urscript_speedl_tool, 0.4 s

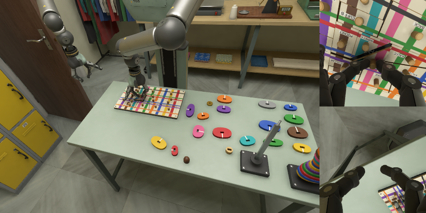R -488 550 818, 0 100 1, 66 -1 75, 26, tips 0 -23 145, 23 102 129, 0 21 147, -23 102 129. L -176 653 747, 0 100 0, 100 0 0, 7, tips 0 13 145, 23 -84 143, 0 -11 147, -23 -87 141. Base. Camera 1478, -7 71 70, 100 10 0

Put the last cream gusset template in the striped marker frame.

speedl(in_tool([0.000, 0.000, 0.000, 0.00, 0.00, 0.00]), a=5) # right
rq_move(202) # right
set_thumb([0.000, 0.000, 0.000]) # right
set_index([0.000, 0.000, 0.000]) # right
set_middle([0.000, 0.000, 0.000]) # right
set_ring([0.000, 0.000, 0.000]) # right
speedl(in_tool([0.000, 0.001, 0.020, 0.00, 0.00, -0.01]), a=5) # left
rq_move(255) # left
set_thumb([0.000, 0.000, 0.000]) # left
set_index([0.000, 0.000, 0.000]) # left
set_middle([0.000, 0.000, 0.000]) # left
set_ring([0.000, 0.000, 0.000]) # left
set_base([0.000, 0.000, 0.000])
